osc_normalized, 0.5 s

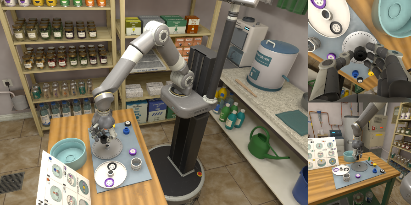R 608 84 125, 3 -3 -100, 53 -85 4, 37, tips 0 -29 176, 30 26 177, 0 31 179, -30 26 177. Base. Camera 846 909 987, -44 -68 -59, -86 50 7

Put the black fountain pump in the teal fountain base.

[0.726, -0.147, 0.045, -0.005, -0.007, -0.146, 0.71, 0.000, -0.001, -0.007, 0.000, 0.000, 0.000, 0.000, 0.006, -0.002, 0.000, 0.000, 0.000, 0.000, 0.000, 0.000]
